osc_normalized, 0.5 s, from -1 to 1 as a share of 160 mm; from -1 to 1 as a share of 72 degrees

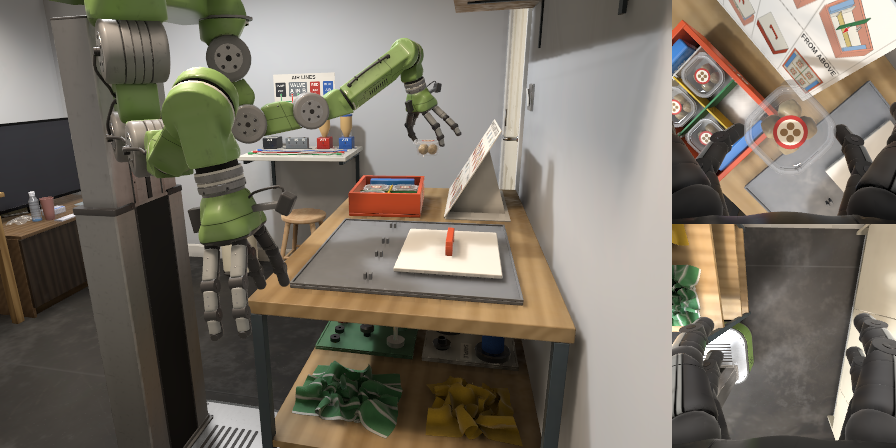R 417 -487 139, 18 0 -98, 3 -100 0, 126, tips 18 -74 147, 18 74 147, -18 74 147, -18 -74 147. L 584 465 244, 26 27 -93, 73 -68 1, 126, tips 19 98 131, 18 -104 128, -18 -48 146, -18 62 148. Base. Camera 675 -1027 412, -24 93 -28, 97 24 -3

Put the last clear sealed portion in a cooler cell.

[0.000, 0.002, 0.001, 0.000, 0.000, 0.000, -1.00, 0.000, 0.000, 0.000, 0.000, 0.000, 0.000, 0.000, 0.000, 0.000, 0.000, 0.000, 0.000, -0.464, 0.454, -0.239, 0.000, 0.000, 0.000, -1.00, 0.000, 0.000, 0.000, 0.000, 0.000, 0.000, 0.000, 0.000, 0.000, 0.000, 0.000, 0.000, 0.000, 0.000, 0.000]
